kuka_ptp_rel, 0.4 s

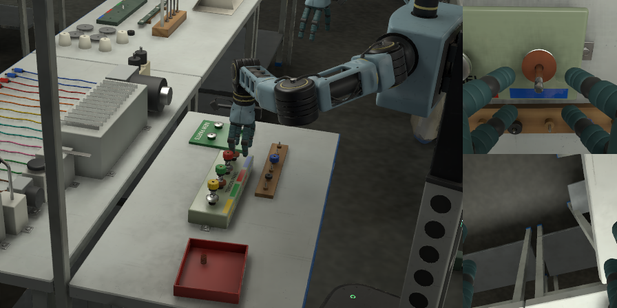R joints 112 55 -94 111 -73 98 148, 426 -205 285, 0 0 -100, 0 100 0, 112, tips 19 -66 131, 19 66 131, -19 66 131, -19 -66 131. L joints 71 69 -84 115 -101 83 -28, 419 282 85, 0 0 -100, 27 -96 0, 38, tips 18 27 131, 19 -27 131, -19 -28 131, -19 27 131. Torso joints 750. Base. Camera -331 1830 981, 40 -79 -47, -88 -48 6

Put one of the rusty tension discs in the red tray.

L: PTP_REL {A1 -1.10, A2 -0.37, A3 -0.46, A4 -0.66, A5 -1.00, A6 -1.21, A7 -0.07}
L: GRIP(38.3)
